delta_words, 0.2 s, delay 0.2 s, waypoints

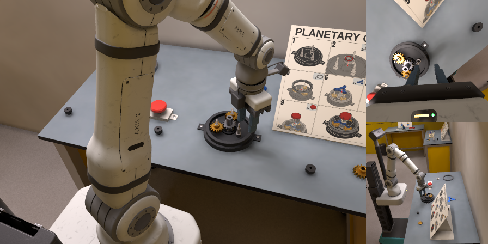R 127 614 613, 0 100 1, 47 1 -88, 38. Camera 710, -5 70 71, 100 7 0

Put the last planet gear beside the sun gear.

R right 90 down 10 near 40 cw 5
